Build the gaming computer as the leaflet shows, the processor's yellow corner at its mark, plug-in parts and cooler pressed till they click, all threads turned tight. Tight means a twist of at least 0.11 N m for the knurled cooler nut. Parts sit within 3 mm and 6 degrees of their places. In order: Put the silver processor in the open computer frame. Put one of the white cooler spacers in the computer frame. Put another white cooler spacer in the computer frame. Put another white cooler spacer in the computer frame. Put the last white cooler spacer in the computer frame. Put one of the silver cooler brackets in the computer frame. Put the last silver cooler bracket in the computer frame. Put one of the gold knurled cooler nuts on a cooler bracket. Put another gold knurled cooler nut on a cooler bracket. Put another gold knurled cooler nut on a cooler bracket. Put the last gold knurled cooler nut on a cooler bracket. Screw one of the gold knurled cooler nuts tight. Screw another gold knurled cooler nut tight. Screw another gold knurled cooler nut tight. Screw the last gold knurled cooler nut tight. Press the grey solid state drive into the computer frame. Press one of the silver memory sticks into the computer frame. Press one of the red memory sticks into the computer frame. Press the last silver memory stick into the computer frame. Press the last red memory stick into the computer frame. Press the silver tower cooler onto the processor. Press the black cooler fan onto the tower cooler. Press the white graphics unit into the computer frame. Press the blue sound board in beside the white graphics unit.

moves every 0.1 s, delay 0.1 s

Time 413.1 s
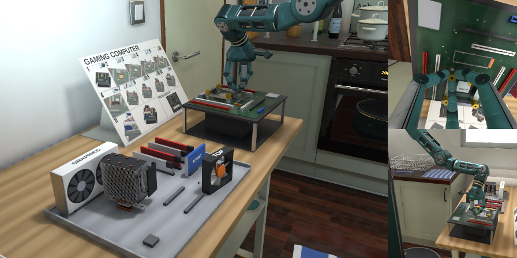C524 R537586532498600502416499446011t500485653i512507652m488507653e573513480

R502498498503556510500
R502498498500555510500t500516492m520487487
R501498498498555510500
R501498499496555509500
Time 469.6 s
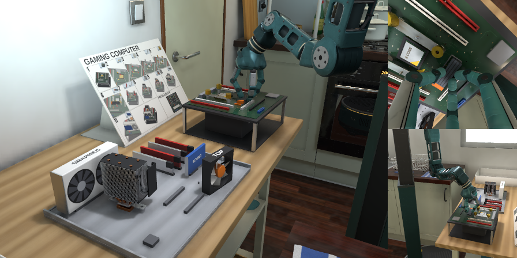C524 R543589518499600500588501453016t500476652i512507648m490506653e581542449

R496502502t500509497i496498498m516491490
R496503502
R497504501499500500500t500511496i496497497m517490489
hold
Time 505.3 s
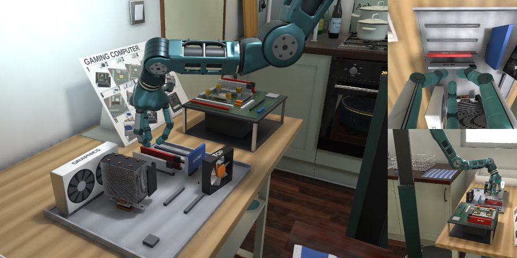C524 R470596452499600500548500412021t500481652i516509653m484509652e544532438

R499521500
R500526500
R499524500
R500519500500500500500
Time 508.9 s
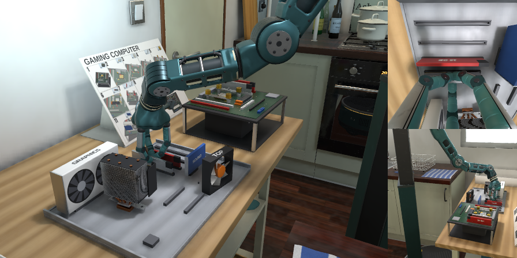C524 R470609452500600500548500412001t500495651i506503652m488507651e541530438

R512464517
R523465531
R531470542500501499500
R535475548
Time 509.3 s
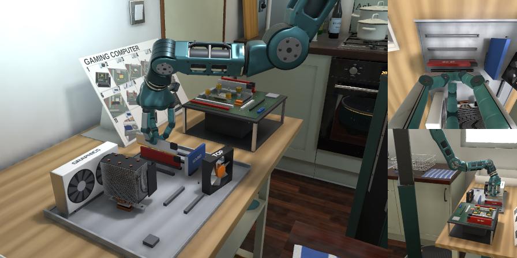C524 R474596459499600500548500412001t500495651i506503652m488507651e549535440

R536479550499501499500
R536479550499501500500
R536479549500501500500
R536479550500501500500t500526481i467481468m534480471
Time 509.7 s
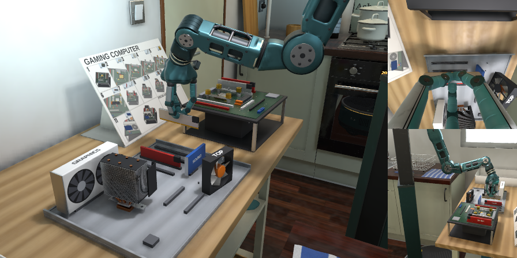C524 R489586479499600499547499412001t500495651i506503652m488507651e560539446

R536479550500501499500t500528478i464479463m537479467
R536479550500501499500t500526480i466480466m535480470
R535482549t500521485i472484475m529483478
R533489546500501500500t500520487i473484477m528484480
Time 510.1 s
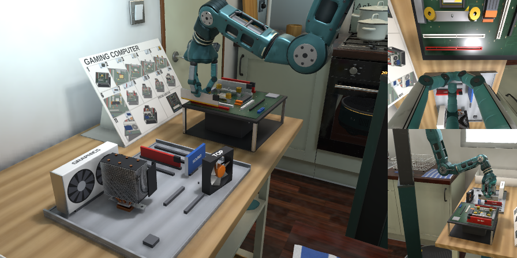C524 R505577500499600498546499411001t500495651i506503652m488507651e566539451

R523506532
R512521516
R504519504t500522485i471483474m530483477
Rt500525482i468482470m533481473
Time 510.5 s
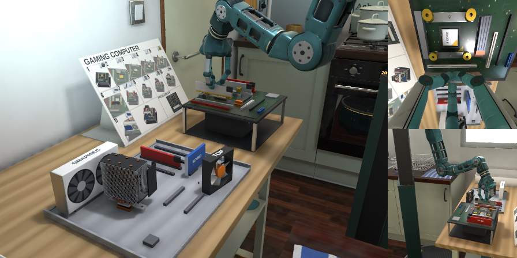C524 R515579513499600498545498411001t500494651i506503652m487507652e568539455

R499501499t500524483i469482471m532481474
Rt500521487i473484477m528484480
R500501500
R500504501t500521486
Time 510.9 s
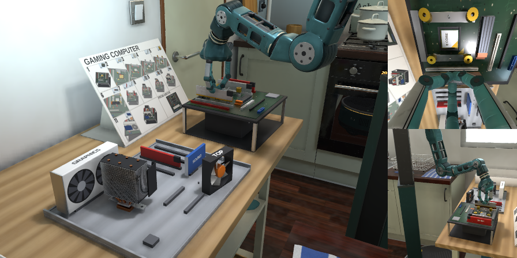C524 R515581513499600498545499411001t500494651i506503652m487507651e569539454

R500508501
R499506501m528484479
hold
hold
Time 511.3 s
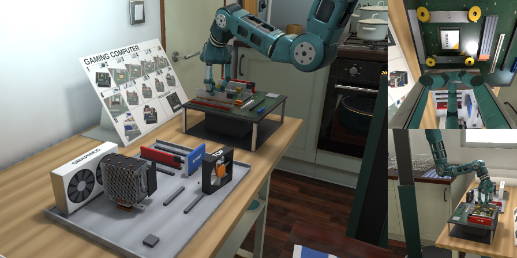C524 R515583514500600498545498411001t500494651i506503652m487507652e569539454

hold
R501502500
R501504500499500500500
R500506500
R500507500t500522485i471483475m530483478
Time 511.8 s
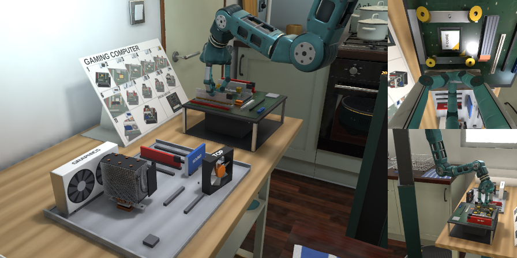C524 R515584514499600498545498411001t500494651i506503652m487507651e569539454

R500508500t500525482i468482470m533481473
R500510499t500527479i465480465m536479469
R500511499t500528478i464479463m537479467
R500512499
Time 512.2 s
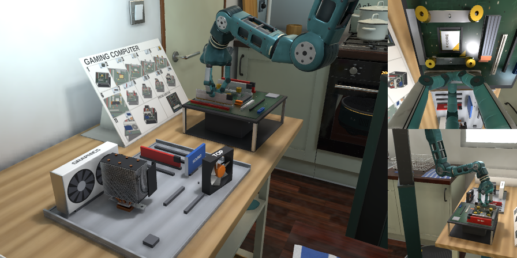C524 R515584514499600498545499411001t500495651i506503652m488507651e569539454

R500514499
R499516499
hold
Rm536479469
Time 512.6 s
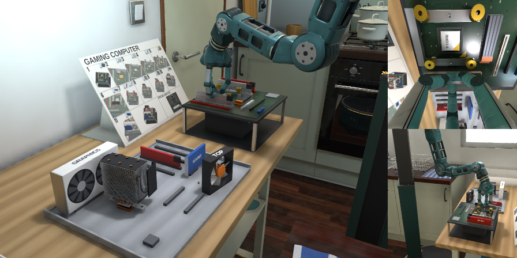C524 R515585514498600498545499411000t500495650i505503651m488507650e569539454

hold
hold
R500508499
R500503499
R500500499
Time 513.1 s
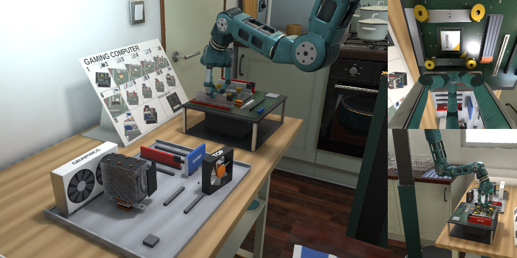C524 R515585514498600498545499411000t500495650i505503652m488507651e569539454

R500498499m536479468
R500498499
hold
hold
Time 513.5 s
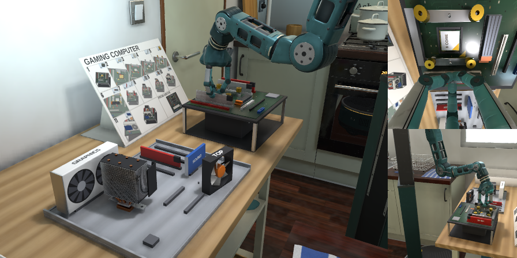C524 R515585514500600497545498411000t500495650i505503652m488507651e569540454

R500502499
R500505499
R500508499
R500510499
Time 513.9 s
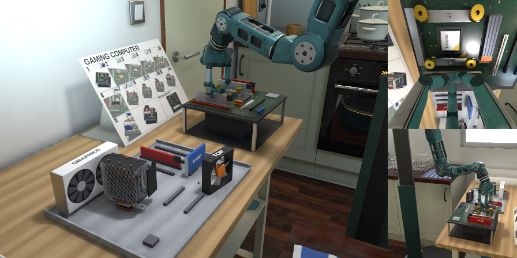C524 R515585514499600498545498411000t500495650i505503651m488507651e569539454

hold
hold
R500507499
R500504499
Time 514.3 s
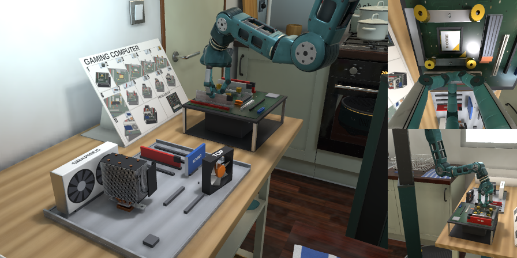C524 R515585514499600498545499411000t500495650i505503651m488507651e569539454

hold
hold
R500503499t500522485i471483475m529483478
R499502499t500508495i489494493m511494494
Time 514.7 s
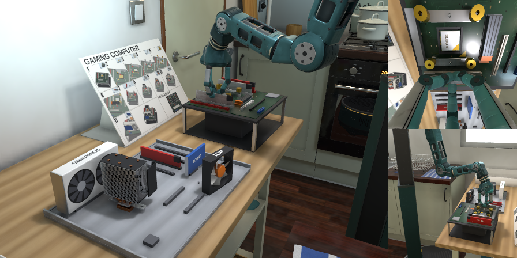C524 R515585514499600498545498411000t500495650i505503652m488507651e569539454

Rt500499500i501500500m500500501
Rt500499500m499500500
Rt500499500i501501500m499500500
R499500498t500498499i501501499m499500499
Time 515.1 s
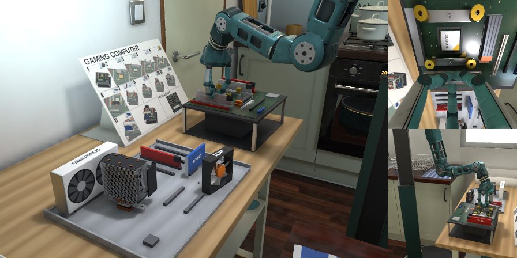C524 R515585514499600497545498411005t500492651i507504652m485508652e569539454

R499490498t500493500i506503500m496502500
R500481499t500490501i509505500m494503500
R500484500t500490501i509505500m495503501
Rt500495501i505503500m499501501
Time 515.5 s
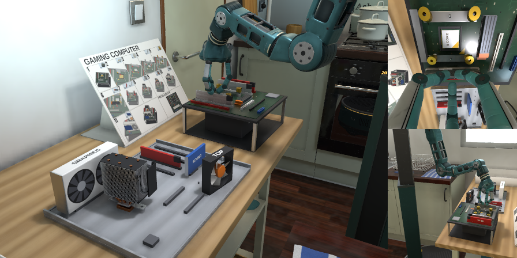C524 R514581514499600497545498411019t500484651i514508652m481511652e568539454

Rt500499501i501501501m502499501
R500500500m503498500
R499499498i499499500m503498500
R493495491
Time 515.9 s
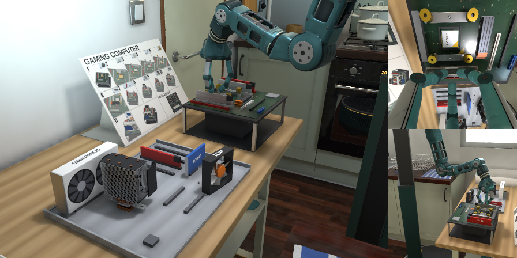C524 R515580514499600497545498411022t500481653i517510653m482510653e568539455

R486493480
R475501466
R466513454501499500500
R462520448
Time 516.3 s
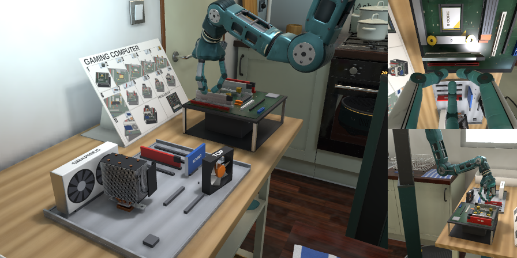C524 R507580503499600498545498411021t500481653i516509652m484509653e567539453

R461520447501499500500
R462520448500498500500
R462520448500498500500
R462520448
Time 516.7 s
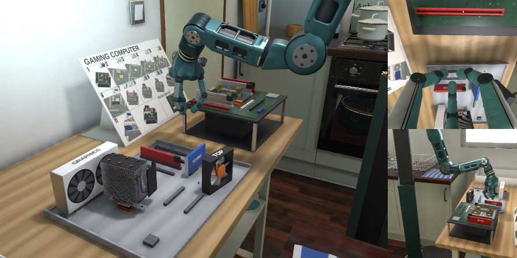C524 R491588482500600499547499412021t500481653i516509652m484509653e562539447

R463519449501499501500
R468516456
R476512467
R487507482
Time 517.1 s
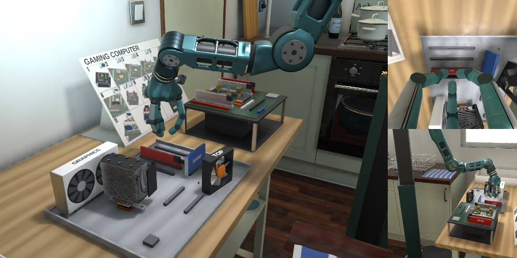C524 R476595462500600501548501412021t500481653i516509652m484509653e552536442

hold
hold
hold
hold
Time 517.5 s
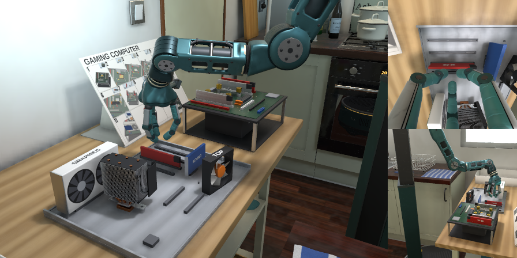C524 R474597459499600500548500412021t500481653i516509652m484509653e549534441

hold
R500517500
R500532500
R500532500
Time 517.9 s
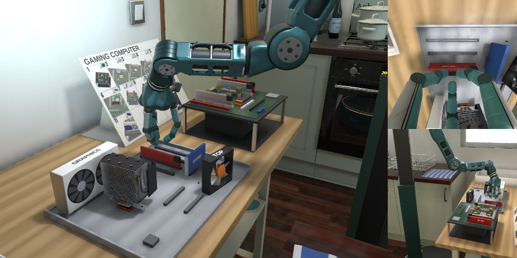C524 R474601459500600500548500412021t500481653i516509652m484509653e548534441

R499522500
R500512500
R500504500500500500500
hold
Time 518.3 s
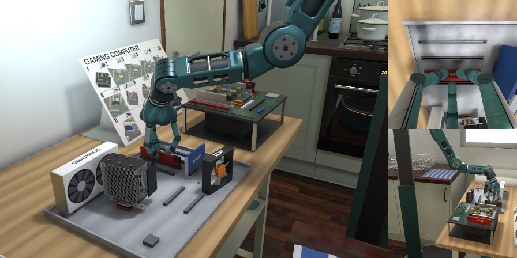C524 R474609459500600500548500412021t500481653i516509652m484509653e546533441

hold
Rt500503500i498499500m503498500
Rt500505500i496498500m505497500
Rt500505500
Rt500505500i496498500m505497500
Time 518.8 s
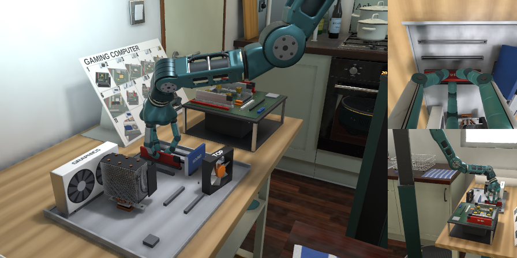C524 R474609459500600500548500412016t500484653i515508652m486508653e546533441

Rt500501500i496498500m501500500
Ri495497500
Ri495497500
Ri494497499
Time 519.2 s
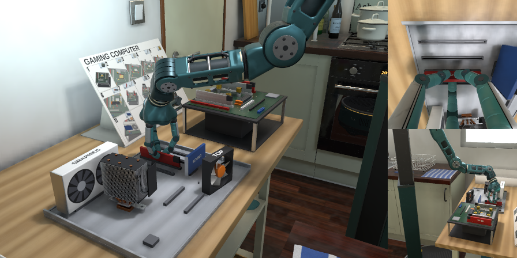C524 R474609459500600500548500412011t500486653i511506653m487508654e546533441

Ri494496499
Rt500507496i490494494m511494494
Rt500520489i476486481m526485482
Rt500528481i466480466m538478467
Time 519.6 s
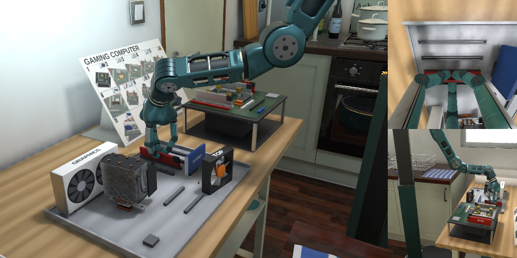C524 R474609459500600500548500412008t500488652i508504653m486508653e546533441

Rt500526481i464479462m540477463
Ri465480463
hold
hold
hold
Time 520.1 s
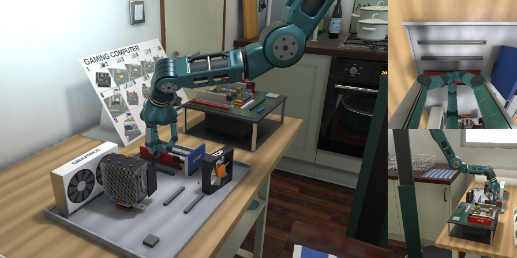C524 R474609459500600500548500412001t500495649i506503652m488507653e546533441

R500499500
R500499501
hold
R500500501
hold
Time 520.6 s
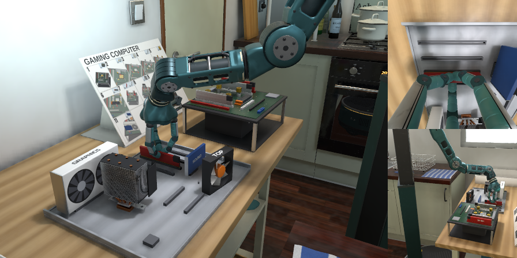C524 R474609460500600500548500412001t500495649i506503652m488507652e546533441

hold
hold
R501487502
R504474506
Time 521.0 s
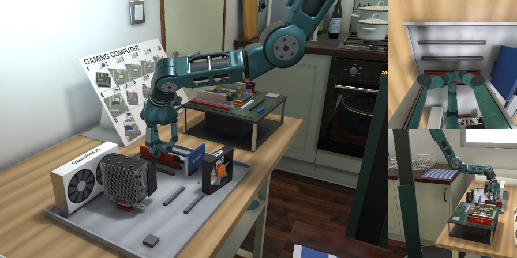C524 R474609460500600500548500412001t500495649i506503652m488507652e546533441

R515468519
R526469533
R533470542
R534471545500501499500
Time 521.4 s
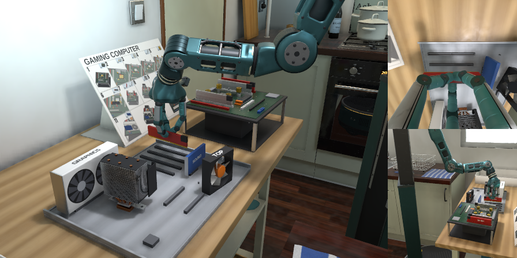C524 R481596469499600500548500412001t500495648i506503652m488507652e554537443

R534472545
R533472544500501500500
R533472544500501500500
R533472544
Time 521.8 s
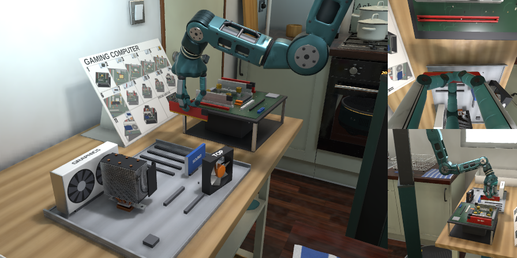C524 R496584488499600499547500412001t500495648i506503652m488507652e563539447

R534475545500501499500
R532481542
R522500530
R510518514
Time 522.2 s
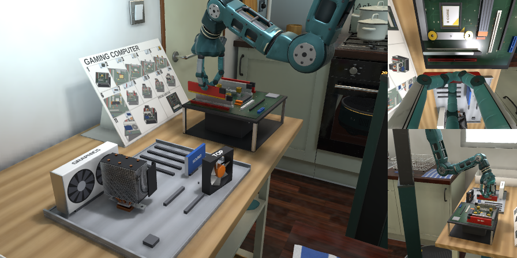C524 R510575506499600499546500411001t500495648i506503652m488507652e567539452

R503519503
hold
hold
hold
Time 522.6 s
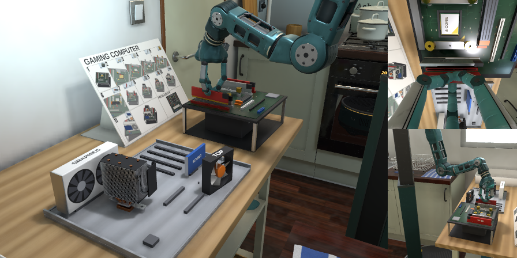C524 R511580507500600499546499411001t500495648i506503652m488507652e568540452

R500504501
R500508501
R501507500
hold
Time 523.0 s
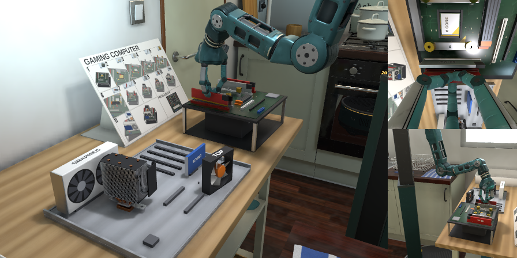C524 R511582508500600499546499411001t500495648i506503652m488507652e569540452

hold
hold
R500502500
R499504500
R499506500500501500500
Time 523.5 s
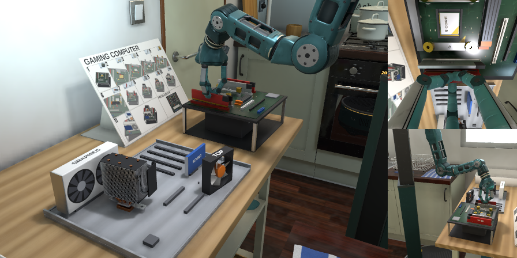C524 R511583508500600499546500411001t500495648i506503652m488507652e569540451

R500506500i465480464
R500507500
R500509499
R500511499
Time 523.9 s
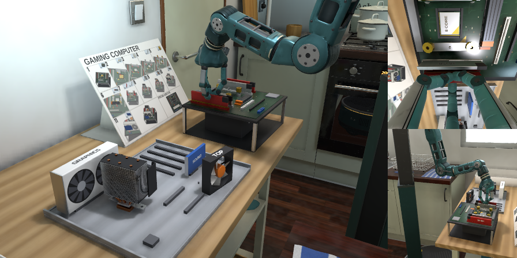C524 R511584508500600500545500411001t500495648i506503651m488507652e569540451

R500512499m539478464
R500514499t500523483
R500514499
R500514499m539478465
